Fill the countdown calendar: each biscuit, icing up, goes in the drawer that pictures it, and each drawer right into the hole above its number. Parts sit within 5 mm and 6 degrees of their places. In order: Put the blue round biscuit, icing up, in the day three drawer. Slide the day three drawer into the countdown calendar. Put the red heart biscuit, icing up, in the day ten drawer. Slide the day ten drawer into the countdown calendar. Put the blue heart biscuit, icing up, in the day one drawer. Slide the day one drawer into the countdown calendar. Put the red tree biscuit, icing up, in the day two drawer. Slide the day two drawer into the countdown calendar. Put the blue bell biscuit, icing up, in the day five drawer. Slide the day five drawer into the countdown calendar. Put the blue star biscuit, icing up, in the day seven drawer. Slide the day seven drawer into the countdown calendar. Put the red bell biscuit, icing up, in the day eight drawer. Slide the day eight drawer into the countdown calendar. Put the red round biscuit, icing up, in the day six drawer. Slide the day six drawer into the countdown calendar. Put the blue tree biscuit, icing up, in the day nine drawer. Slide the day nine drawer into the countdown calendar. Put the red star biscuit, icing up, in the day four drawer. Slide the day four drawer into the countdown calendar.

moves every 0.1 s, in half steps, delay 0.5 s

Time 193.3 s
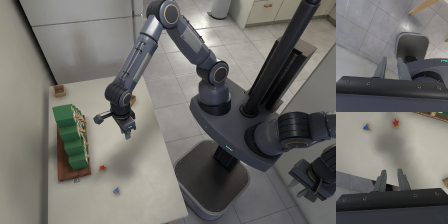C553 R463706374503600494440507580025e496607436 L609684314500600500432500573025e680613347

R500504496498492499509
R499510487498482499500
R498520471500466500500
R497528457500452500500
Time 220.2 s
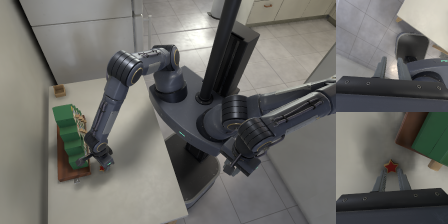C553 R438753360500600500430500571026e467628390 L558684330500600500431500572025e628612364

R500460504e515474511
R499446508e516464518
R497442527500494500500e509454530
R495450552500488500500
R493466582500480500500
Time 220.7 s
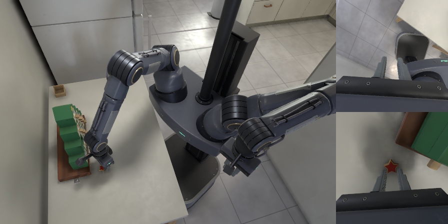C553 R438752360500600500430500571025e467628390 L558684330500600500431500572025e628612364

R490482609500472500500
R489494626500468500500
R488498632500468500500
R488500632501468498500
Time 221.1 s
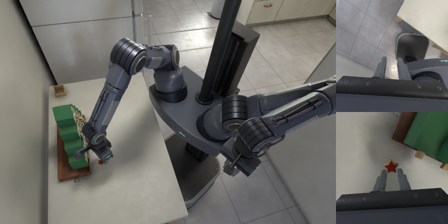C553 R437741364500600500427500569025e470620394 L558684330500600500431500572025e628612364

R488500632500466500500
R484500628500468500500
R477498623502468501500
R455500614502470501500
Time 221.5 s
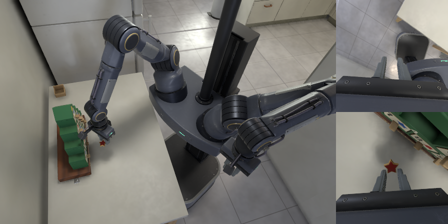C553 R435738387500600500415500552025e464610408 L558684330500600500431500572025e628612364

R433500599500470500500
R411500585500472500500
R394500574502474501500e461524559
R385500568502476501500e461530549
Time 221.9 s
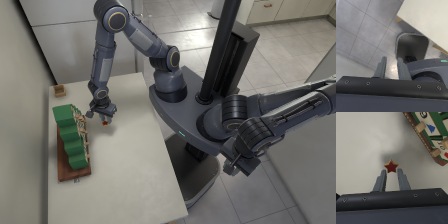C553 R432738415500600499405501530025e453605427 L558684330500600500431500572025e628612364

R384500565500476500500e461536549
R384498567500474500500e460542546
R384498567500474500500
R384500565499476502500
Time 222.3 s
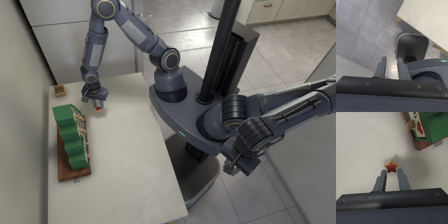C553 R416738436500600499400500509025e445606446 L558684331500600500431500572025e628612364

R387500564499476502500
R390500563499476502500
R393504560501476503500
R417510547501482503500
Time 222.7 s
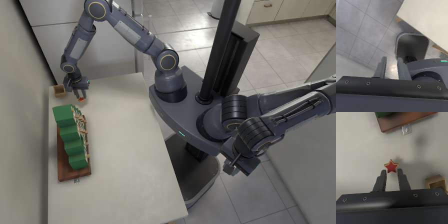C553 R391738450501600500401501490025e436614457 L558684331500600500431500572025e628612364

R437514534499488502500
R463514521499492502500
R485512509
R497506501
